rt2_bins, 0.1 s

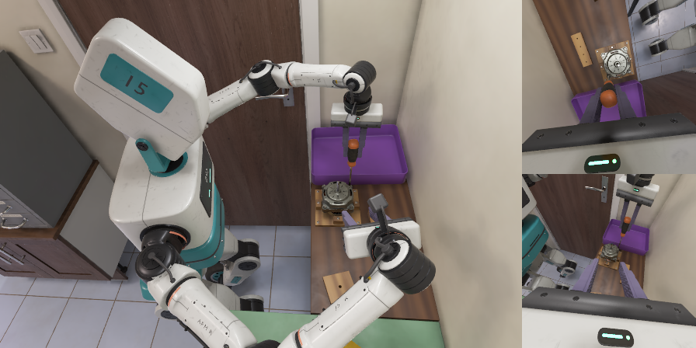R 505 -183 323, -1 77 -63, 100 0 0, 50. L 567 90 237, 0 0 -100, -96 29 0, 30. Base. Camera 347 -581 970, -6 66 -75, 99 -8 -15

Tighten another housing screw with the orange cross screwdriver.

0 128 128 128 128 128 128 156 128 128 128 128 128 171 255 128 128 128
